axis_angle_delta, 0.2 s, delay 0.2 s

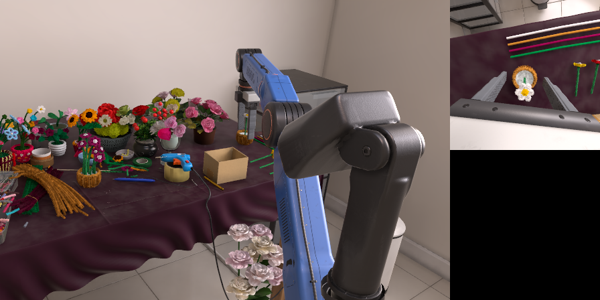R 1068 -484 51, -2 -7 -100, -95 31 0, 96. Camera -94 532 600, 72 -58 -38, -59 -80 9

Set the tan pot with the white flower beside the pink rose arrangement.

position: -1.0 1.1 7.0; rotation: 0.63 -0.78 -0.02 0.5; gripper: 9.9
